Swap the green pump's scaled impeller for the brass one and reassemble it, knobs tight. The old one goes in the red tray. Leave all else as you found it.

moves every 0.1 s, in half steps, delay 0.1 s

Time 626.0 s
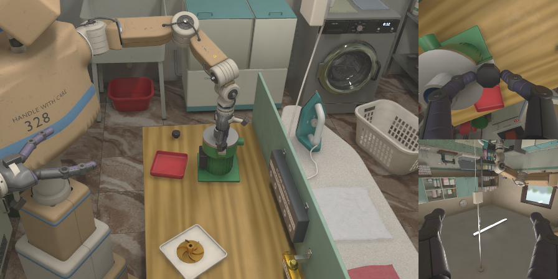C539 R432651425566507575425496566126t500426646i500574647e339681380 L523756560500600500465500406035t500526646i500475647e485658589

Lt500499500i500505500
Lt500493498i500511497
Lt500485495i500521492
L498498501500492500500t500479492i500528487
L498498501500454500500t500480492
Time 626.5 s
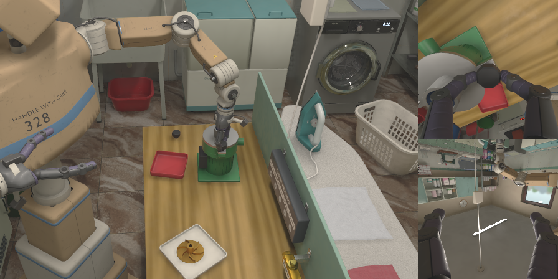C539 R432652425566507575425496566126t500426646i500574647e339681380 L523756560500600500462500408029t500524646i500478647e485658589

L498496501500412500500t500479492i500529488
L498496501500390500500
L498496501500384500500
L498496501500384500500
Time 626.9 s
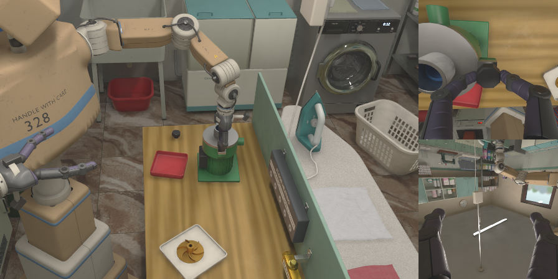C539 R432651425566507575425496566126t500426646i500574647e339681380 L523756560500600500522500403029t500523646i500478646e485661590

L498496501500384500500
L498496501501384498500
L497496503501384498500
L497496503500386500500e502504494
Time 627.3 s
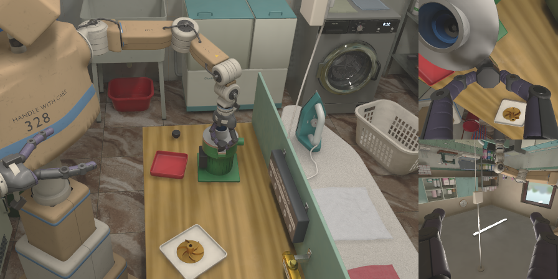C539 R432651425566507575425496566126t500426646i500574647e339681380 L523756560500600500588500452029t500523646i500478646e485664591

L497496503500386500500
L497496503500386500500e502496492
L497496503500386500500
L497496503500386500500e502498492
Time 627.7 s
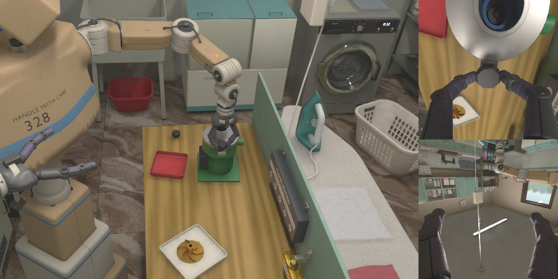C539 R432652425566507575425496566126t500426646i500574647e339681380 L523756560500600500595500532029t500523646i500478646e485665591

L497496503500386500500
L497496503500384500500e502500492
L497496503500386500500
L495496503500386500500e502494492
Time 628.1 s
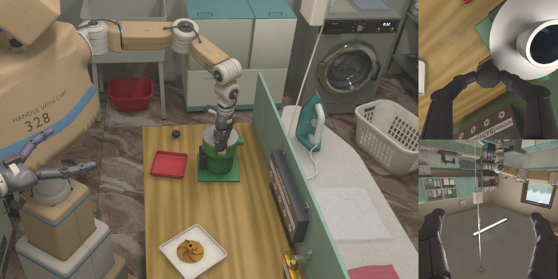C539 R432651425566507575425496566126t500426646i500574647e339681380 L524756560500600500540500592029t500523646i500477647e485665591

L495496503500386500500
L496496501500386500500e503496490
L496496501500384500500
L496496501500386500500e502502492
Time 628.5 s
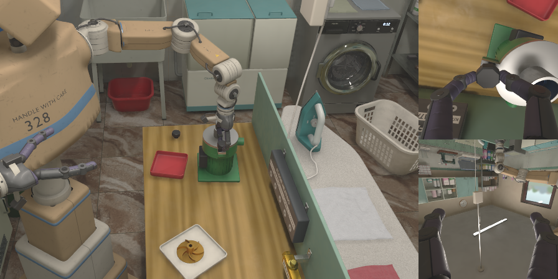C539 R432651425566507575425496566126t500426646i500574647e339681380 L524756560500600500459500591029t500523646i500477647e485665591

L498496501500384500500e503502490
L498496501500384500500e503498490
L498496501500384500500
L498496501500384500500
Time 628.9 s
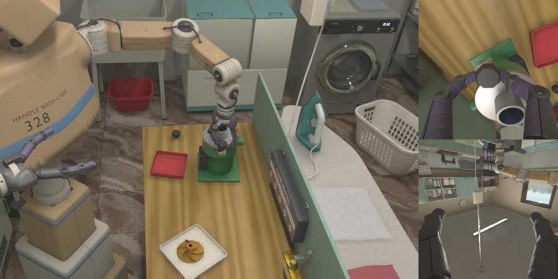C539 R432651425566507575425496566126t500426646i500574647e339681380 L523756560500600500405500532029t500523646i500477647e485665591

L498496501500390500500t500485495i500523491
L498496501500424500500t500495499i500508498
L498496501500458500500t500501500i500499500
L498498501500482500500t500503500i500497500
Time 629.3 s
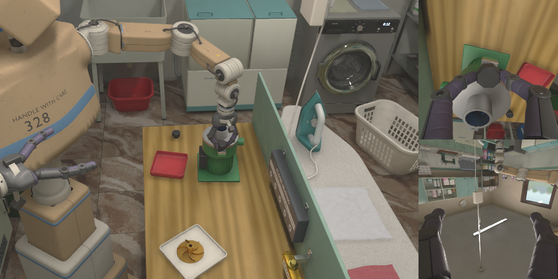C539 R432651425566507575425496566126t500426646i500574647e339681380 L523756560500600500406500467030t500524646i500477647e485668591

Lt500504500i500495500
Lt500505500i500494500
Li500496500
L496496501498502499500t500502500
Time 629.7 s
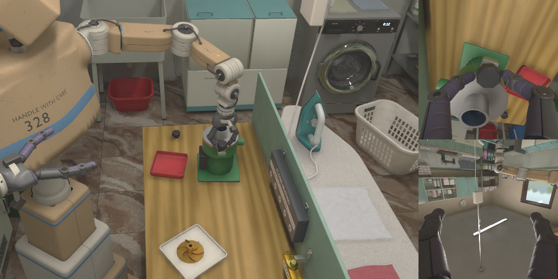C539 R432651425566507575425496566126t500426646i500574647e339681380 L524756560499600500407500462041t500529646i500472647e485668591

L496496501498534499500e501490498
L498498501500578500500
L498498501501606498500
L498498501500612500500
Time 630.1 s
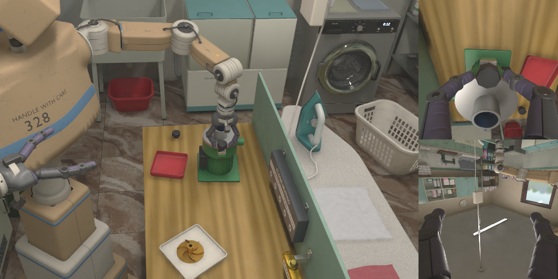C539 R432651426566507575425496566126t500426646i500574647e339681380 L523756560500600500400500497043t500530646i500471647e485666591

L497496503500616500500e500482492
L498496501500614500500
L498496501500614500500
L498498501500616500500
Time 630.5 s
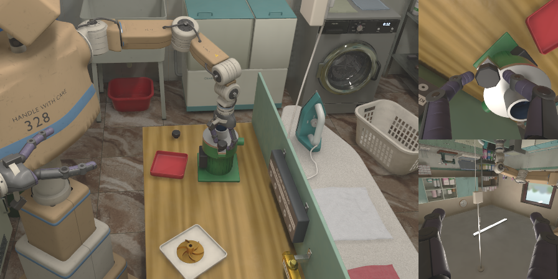C539 R432651425566507575425496566126t500426646i500574647e339681380 L523756560500600500431500572043t500530646i500471647e485663591

L498498501500616500500
L498498501500616500500e504480487
L498496501500614500500
L498496501500614500500e504492493
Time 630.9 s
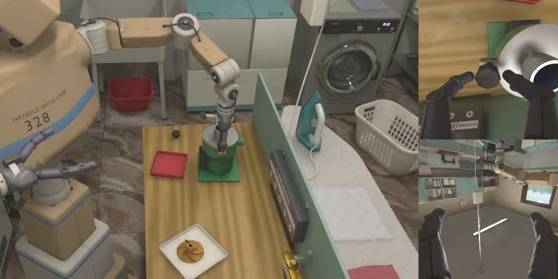C539 R432652425566507575425496566126t500426646i500574647e339681380 L524756560500600500507500600043t500530646i500471647e485660590

L498498501500614500500
L497498503500612500500e502500494
L498496501500612500500e503504497
L495498503500616500500e501508498
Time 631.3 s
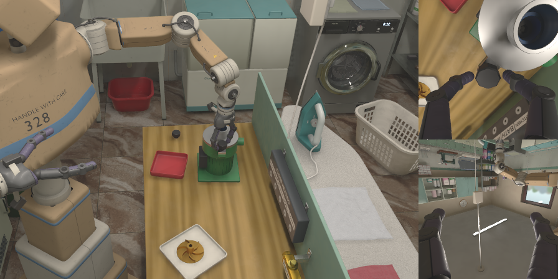C539 R432651425566507575425496566126t500426646i500574647e339681380 L523756560500600500578500562043t500530646i500471647e485658589

L498498501500616500500
L498498501500614500500e502506494
L498496499498616499500
L498498501500616500500e502504494
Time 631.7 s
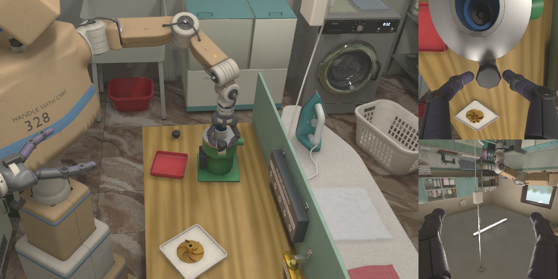C539 R432652425566507575425496566126t500426646i500574647e339681380 L523756560500600500599500484043t500530646i500471647e485659589

L498496501500616500500
L498498501500614500500e502502492
L498496501498614499500
L497498503500614500500e503502497
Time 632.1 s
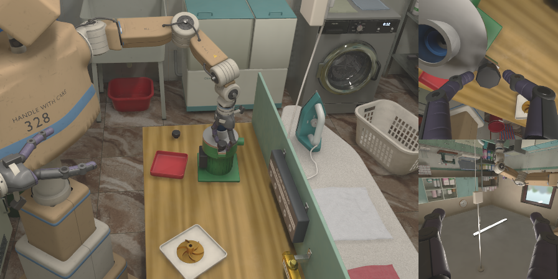C539 R432651425566507575425496566126t500426646i500574647e339681380 L523756560500600500554500416043t500530646i500471647e485659589

L498498501500614500500
L498498501500614500500t500497500i500503500e504500495
L498496501498588499500t500494500i500506500
L497498503500552500500
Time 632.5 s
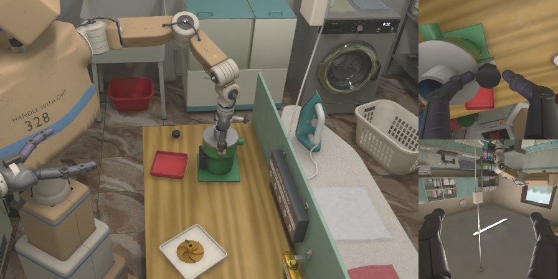C539 R432652425566507575425496566126t500426646i500574647e339681380 L523756560500600500476500403040t500529646i500472647e485658589

L498498501500524500500t500494500i500506500
Lt500499500i500505500
L498496501t500494498i500509497
Lt500487495i500520492
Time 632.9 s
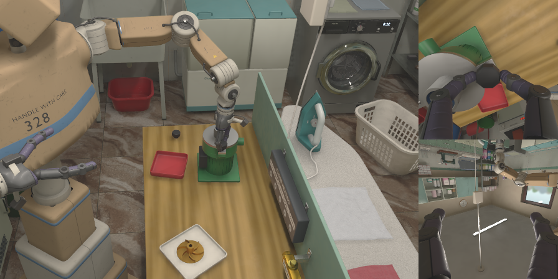C539 R432652425566507575425496566126t500426646i500574647e339681380 L523756560500600500461500408032t500525647i500476647e485658589

L498498501500498500500t500479492i500529487
L498496501500466500500
L498496501500422500500t500480492i500528488
L498496501501394498500
L498496501501388498500
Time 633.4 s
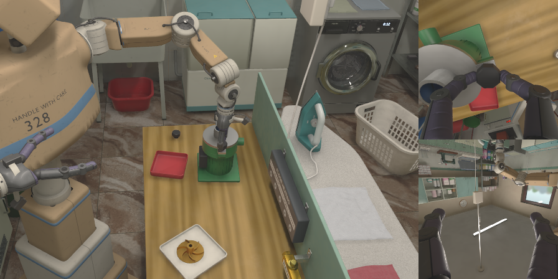C539 R432651425566507575425496566126t500426646i500574647e339681380 L523756560499600500487500401029t500523646i500478646e485659589

L498496501500384500500
L497496503500386500500
L497496503500384500500
L497496503500386500500
